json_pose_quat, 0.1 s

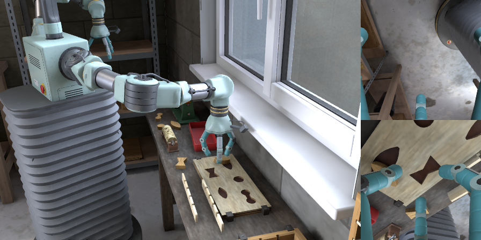R 329 -604 869, -5 -2 -100, -99 13 5, 57, tips 0 -37 147, 31 18 147, -32 18 147. L 338 299 1072, 0 0 -100, 0 -100 0, 142, tips 0 82 147, 71 -41 147, -71 -41 147. Base. Camera -385 -1409 1472, 52 75 -40, 81 -59 -4
{"right": {"position": [0.329, -0.604, 0.869], "rotation": [0.026, 0.660, -0.751, -0.009], "gripper": 0.057, "thumb": [0.000, -0.037, 0.147], "index": [0.031, 0.018, 0.147], "middle": [-0.032, 0.018, 0.147]}, "left": {"position": [0.338, 0.299, 1.072], "rotation": [0.000, -1.000, 0.000, 0.001], "gripper": 0.142, "thumb": [0.000, 0.082, 0.147], "index": [0.071, -0.041, 0.147], "middle": [-0.071, -0.041, 0.147]}, "base": [0.000, 0.000, 0.000]}

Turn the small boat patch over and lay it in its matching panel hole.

{"right": {"position": [0.351, -0.590, 0.863], "rotation": [0.028, 0.527, -0.849, -0.013], "index": [0.030, 0.017, 0.146], "middle": [-0.031, 0.018, 0.146]}, "left": {"position": [0.338, 0.300, 1.072]}}
